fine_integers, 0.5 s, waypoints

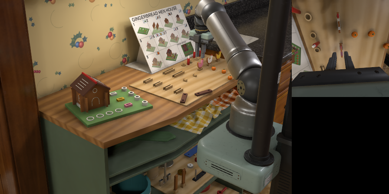R 562 -464 89, 0 0 -100, -100 1 0, 22. Base. Camera -477 1139 748, 60 -68 -43, -75 -66 -1
56173,-46407,8863,-22110,22258,11,2159,0,0,0

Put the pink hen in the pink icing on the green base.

55950,-46678,3643,-22293,22081,-38,2159,0,-5,-1
